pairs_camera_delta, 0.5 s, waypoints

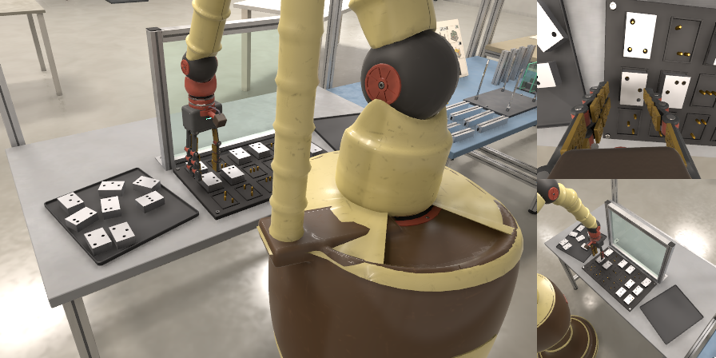R -169 -32 1111, -3 85 53, 75 -33 58, 52. Base. Camera 648, 4 -84 -54

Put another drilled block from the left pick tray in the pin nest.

position x=-66 y=+14 z=-40 rotation rx=+1.6 ry=-39.3 rz=-24.5 | base forward=+0 left=+0 turn_left=+0.0
